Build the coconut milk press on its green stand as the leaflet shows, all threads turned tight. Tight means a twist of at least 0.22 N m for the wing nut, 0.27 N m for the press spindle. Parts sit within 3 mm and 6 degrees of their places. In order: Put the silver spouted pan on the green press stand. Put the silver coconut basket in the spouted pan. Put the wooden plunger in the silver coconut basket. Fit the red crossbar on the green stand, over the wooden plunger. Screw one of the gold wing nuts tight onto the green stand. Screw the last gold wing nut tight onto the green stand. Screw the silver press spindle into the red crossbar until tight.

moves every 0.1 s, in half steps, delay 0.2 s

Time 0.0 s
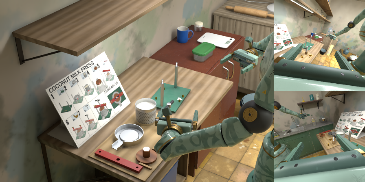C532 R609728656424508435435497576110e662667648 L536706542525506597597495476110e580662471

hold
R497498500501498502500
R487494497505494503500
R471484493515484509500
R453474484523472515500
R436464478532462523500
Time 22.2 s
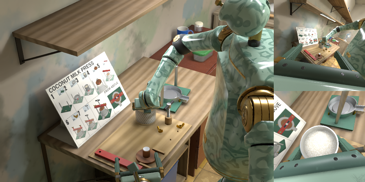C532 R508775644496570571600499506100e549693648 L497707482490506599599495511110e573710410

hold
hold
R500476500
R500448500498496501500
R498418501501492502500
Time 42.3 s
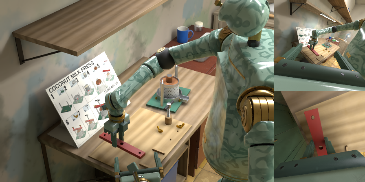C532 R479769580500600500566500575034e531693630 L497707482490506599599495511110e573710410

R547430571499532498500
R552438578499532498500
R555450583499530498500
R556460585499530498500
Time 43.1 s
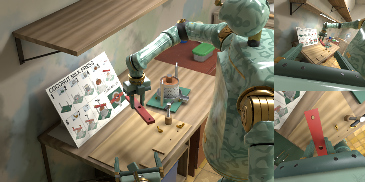C532 R501748614500600500592500538034e558677660 L497707482490506599599495511110e573710410

R558484590500528500500
R560486590500528500500
R559486588499530498500
R559486588499530498500
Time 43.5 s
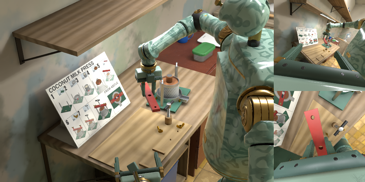C532 R514745633500600500598500517034e577669667 L497707482490506599599495511110e573710410

R559486588500528500500
R559486588500528500500
R559486588500528500500
R557486588500530500500
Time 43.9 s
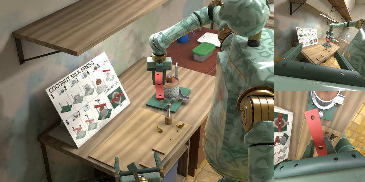C532 R527744653500600499600500495034e594660669 L497707482490506599599495511110e573710410

R559488588499530498500
R559488588499528498500e546478491
R557486588500528500500e541484490
R553488583500526500500e535492492
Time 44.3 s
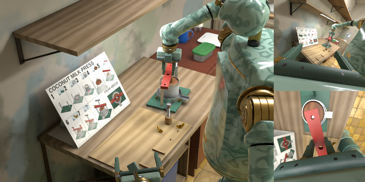C532 R540742672501600499596499473034e605654667 L497707482490507599599495511110e573710410

R541502560502520499500e518496496
R525516536502512499500
R511514513
hold
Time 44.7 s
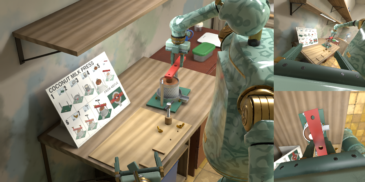C532 R550742688500600500590499457034e609653666 L497706482489507599599495511110e573710410

hold
R501492497
R502494499499502503500
hold
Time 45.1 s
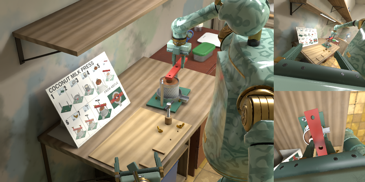C532 R551744689501600500590499456034e609653666 L497707482490507599599495511110e573710410

R491496503498500501500
R474498511
R463500517
R461502517500500500500
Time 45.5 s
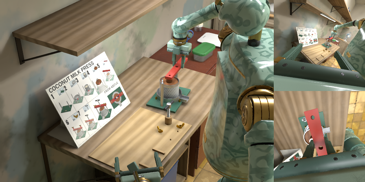C532 R550744690500600499590499456034e607654667 L497706482490507599599495511110e573710410

R471506514
R487514504
R499520498
R504520499
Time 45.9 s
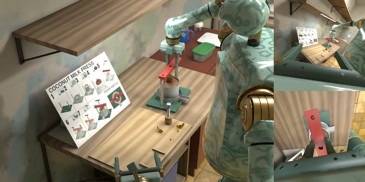C532 R542747693501600499590499456034e600658668 L497707482490507599599495511110e573710410

R501520497
R499522498
R501514497
R502502499
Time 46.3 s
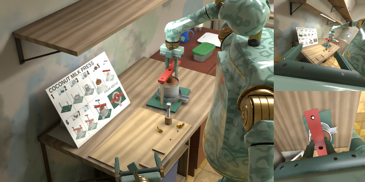C532 R543753693501600499590499456034e598659668 L497707482490507599599495511110e573710410

hold
hold
hold
R502504499499500498515
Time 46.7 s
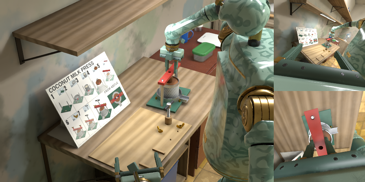C532 R543754693500600500590500456034e597659668 L497707482489507599599495511110e573710410

hold
R500502500
hold
hold
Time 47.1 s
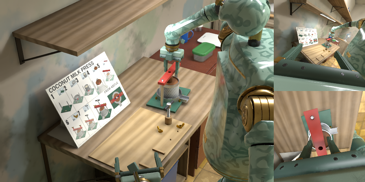C532 R543755693501600499590499456049e597660668 L497707482490506599599495511110e573710410

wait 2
R501474497503498501500
R502452493503494501500
R502456480503482503500
R503476465504472505497
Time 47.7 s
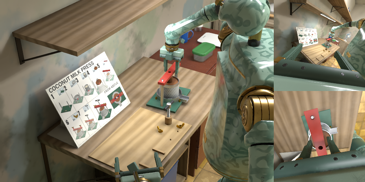C532 R543751693501600500590500457049e600658668 L497707482490507599599495511110e573710410

R506490460504466505500
R505498458504466505500
R503502459504466505500
R505502458506464504500e520498496
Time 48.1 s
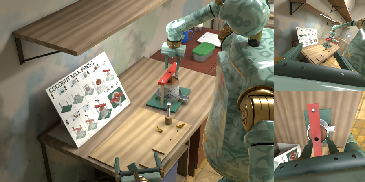C532 R543746686497600503597504477046e605654667 L497707482490506599599495511110e573710410

R505502458506464504500
R504500461504466505497
R504500461504466505500
R505502458506464506500
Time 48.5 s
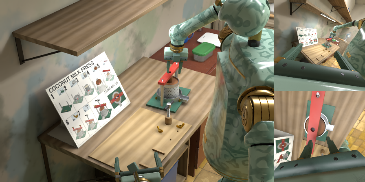C532 R544747677492600506600507504046e609653666 L497707482490506599599495511110e573710410

R505504458506464506500
R506506460504466505500
R504508463504466505500
R504508463504466505500
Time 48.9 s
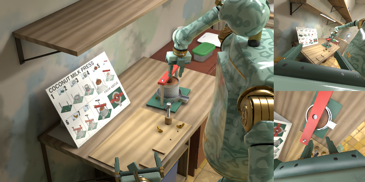C532 R545747668487599507595511531043e612652665 L497707482490506599599495511110e573710410

R504510463506464504497
R504512463506464504500e506506500
R504514463504466507500
R505514465504466507500
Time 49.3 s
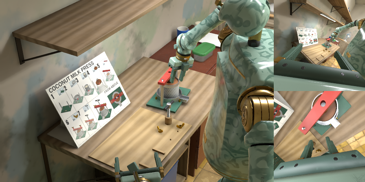C532 R546750660482598507583512555040e613652665 L497707482490506599599495511110e573710410

R506518466504464505500
R506518466506464504500
R504520467506466504497
R506522466504466505500
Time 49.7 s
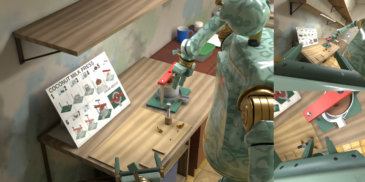C532 R547753652476597504564513575040e612653665 L497707482490506599599495511110e573710410

R506524468504466507500
R506524468506466506500
R506524468506466504500
R507526470504464505500
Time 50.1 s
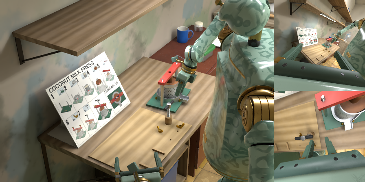C532 R548758645471596501542511590037e609655666 L497707482490506599599495511110e573710410

R507530472504464505500e487518504
R505530471506466504497
R505528471506466506500
R507528472504466507500
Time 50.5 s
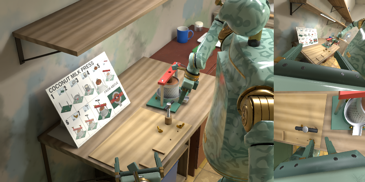C532 R549765639468595497516509598036e605659667 L497707482490507599599495511110e573710410

R507530472504466505500
R507530470506466504500
R507530470506464504500
R507530472506466504497
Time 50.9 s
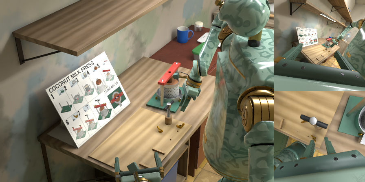C532 R550771632466594492490505599034e599663668 L497707482490507599599495511110e573710410

R509526476504470505500
R506520481503476503500
R504510488503486501500
R501502496
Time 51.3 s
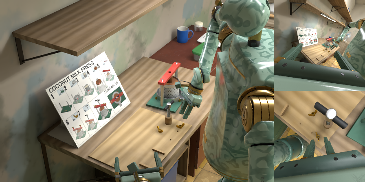C532 R552777627465593487466501594031e593667668 L497707482490507599599495511110e573710410

hold
hold
R493516498
R486532496500498500500
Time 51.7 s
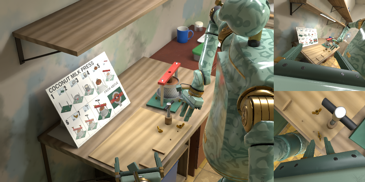C532 R552778626465593486462500593031e592668668 L497707482490506599599495511110e573710410

R485536494
R488534496
R492532496
R492528496500500500469
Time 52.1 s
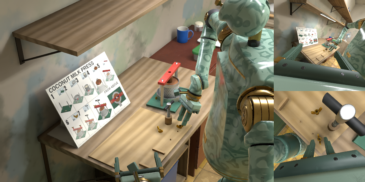C532 R549786625465593486461500592031e585674667 L497707482490507599599495511110e573710410

hold
hold
hold
R500490500
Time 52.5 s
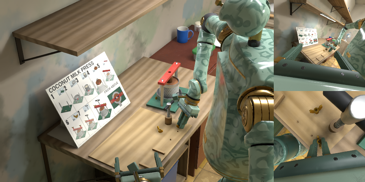C532 R548789624465593486461500592015e582676667 L497707482490506599599495511110e573710410

R502478499
R509470508
R517468520500506500500
R513462540498520501500
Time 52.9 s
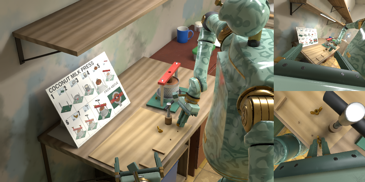C532 R548785625466593486461500592015e585673667 L497707482490506599599495511110e573710410

R505456558498532501500
R499458566500536500500
R497460566500538500500
R497460566500538500500
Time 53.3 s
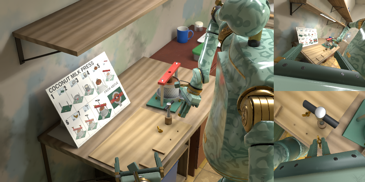C532 R550777636463593492481500598015e597665668 L497706482490506599599495511110e573710410

R497460566502538499500
R497460566502538499500
R499460566500538500500
R499460566500538500500
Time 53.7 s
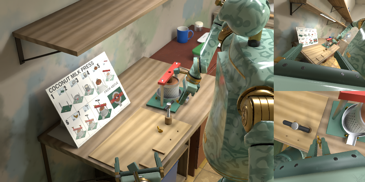C532 R550768650463593504510500600015e605657667 L497707482490506599599495511110e573710410

R500460568500538500500
R498460568500536500500
R499462566500536500500
R499462566502538499500
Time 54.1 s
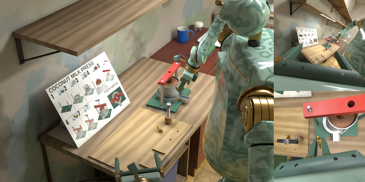C532 R550759665465593514538500593015e610649665 L497707482490506599599495511110e573710410

R500460568502538499500e515482493
R502462567500538500500
R502462567500538500500
R502464567500538500500
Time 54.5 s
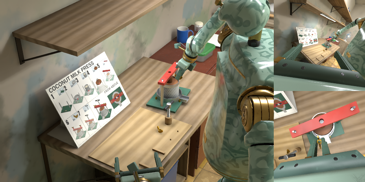C532 R550751679471593523562500578015e613645664 L497706482490506599599495511110e573710410

R500466568500538500500
R500468570502538499500
R502470569502538499500e496502501
R500472570500536500500e495510504
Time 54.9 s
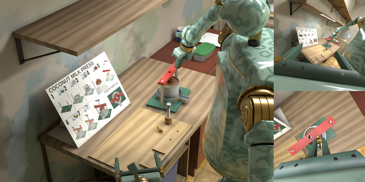C532 R550743694479593531582500557015e612642664 L497707482489506599599495511110e573710410

R502480567500534500500
R500498551502526499500
R500512532502518499500
R501512515
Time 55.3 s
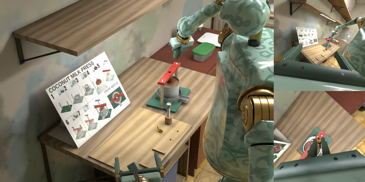C532 R550739708487593535594500535015e609644665 L497706482490507599599495511110e573710410

hold
R500500500500500500500
R500498500
hold
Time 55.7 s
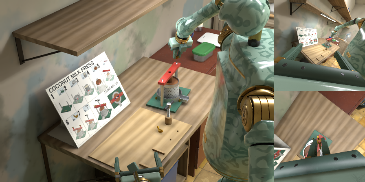C532 R550741710488593536595500531015e608646665 L497707482490506599599495511110e573710410

R500502500
R503514501
R505526503
R505526503
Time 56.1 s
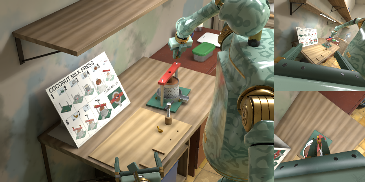C532 R550742710488593536595500531015e607646666 L497707482490506599599495511110e573710410

R503522501
R500518500
R500516500
hold
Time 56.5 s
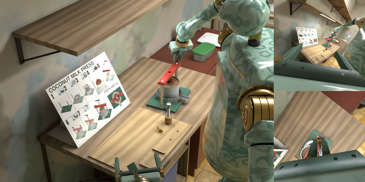C532 R551748710488593536595500532015e605648666 L497707482490507599599495511110e573710410

R500504500
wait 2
R500498500
R500494500
R500492500
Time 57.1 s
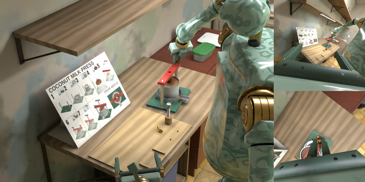C532 R551748710488593536595500532015e605649667 L497707482490506599599495511110e573710410

hold
hold
R500498500
R502508499500502500500
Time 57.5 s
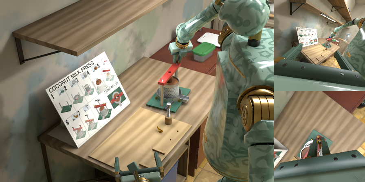C532 R551747710488593536595500532015e605648666 L497706482490506599599495511110e573710410

R503508501500512500500
R503502501500522500500
R502502499500528500500
R500502500500530500500
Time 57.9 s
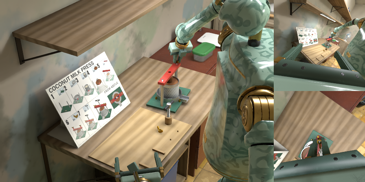C532 R551748710491593537597500523015e604649667 L497707482489506599599495511110e573710410

R500502500500530500500
R500502500499528498500
R500502500499528498500
R503502501500528500540
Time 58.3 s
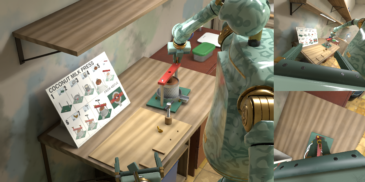C532 R551748710500593538600500502015e602651667 L497707482490506599599495511110e573710410

hold
R500500500498506501500
hold
hold
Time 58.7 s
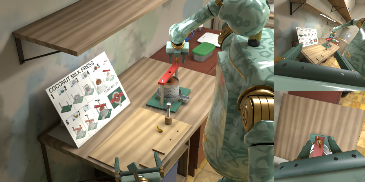C532 R551748711505593537599500489055e600652668 L497707482490507599599495511110e573710410

R493496498
R485492494
R473494477500496500500
R464498462500494500500
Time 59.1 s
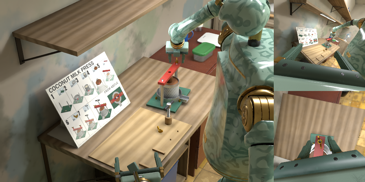C532 R550748710505593537599500488055e600653668 L497707482490507599599495511110e573710410

R457498472502492499500
R454498494500492500500
R459500522501492502500
R473500545501492502500
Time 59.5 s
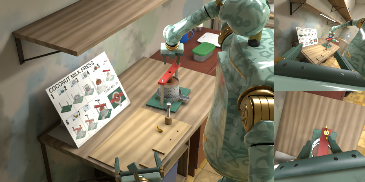C532 R541747705503593537600499494056e597656668 L497706482490506599599495511110e573710410

R498500556500492500500
R520500552500492500500
R539500529501492502500
R547500503503492501500
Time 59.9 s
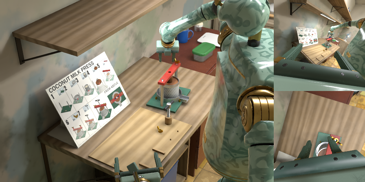C532 R539748715501593537600500499055e594658669 L497707482489507599599495511110e573710410

R541500471502492499500
R532500451501492497500e530474494
R510500442499492498500e520484496
R488502441497494499500e504496499
